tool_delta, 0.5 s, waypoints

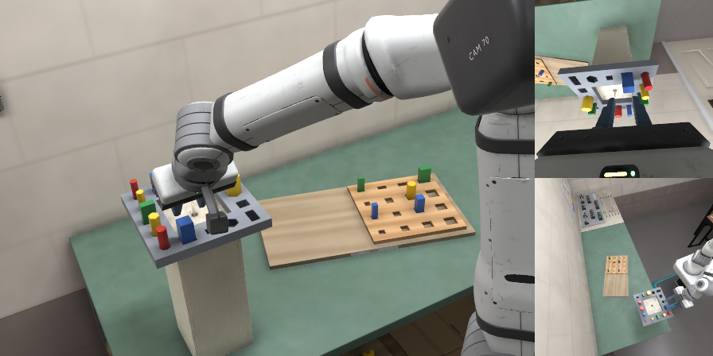R -161 567 774, -26 82 51, -90 -1 -44, 30. Camera 1738, -4 56 83, 100 7 0

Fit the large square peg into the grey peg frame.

R458325532503518508500
